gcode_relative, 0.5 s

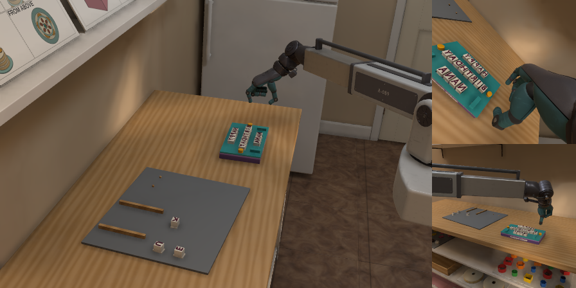R 678 -434 930, 2 1 -100, 94 35 2, 36, tips 15 10 113, 15 86 114, 6 36 87, -9 31 79, -18 32 70. Base. Camera 145 1460 1753, 31 -83 -46, -93 -37 5

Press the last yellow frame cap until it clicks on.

G91 G1 X-71.2 Y-11.6 Z43.5 A0.0 B0.0 C0.0 S35.4
